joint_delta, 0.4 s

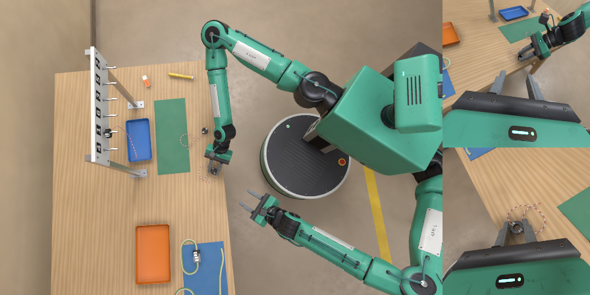R joints 84 91 -117 129 -155 29 58, 482 -395 20, 69 20 -70, 29 -96 1, 29. L joints 109 6 -118 100 124 -11 159, 506 -216 164, 1 -79 -61, -100 -1 0, 46. Torso joints 581. Camera 568 -289 1261, -15 -11 -98, -58 82 0

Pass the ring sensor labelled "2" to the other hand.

R490377536458483565596490 L501500500501500501500500
